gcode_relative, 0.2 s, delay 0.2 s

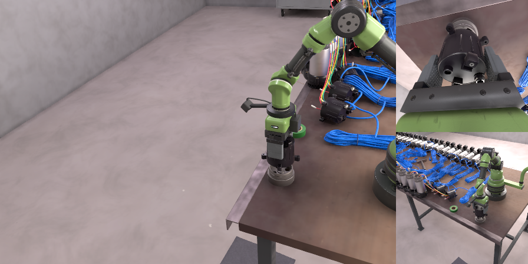R 320 62 117, 0 0 -100, 0 -100 0, 73. Camera 85 830 702, 45 -71 -55, -88 -47 -12

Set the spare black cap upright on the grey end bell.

G91 G1 X-0.1 Y0.0 Z-3.8 A0.0 B0.0 C0.0 S59.7
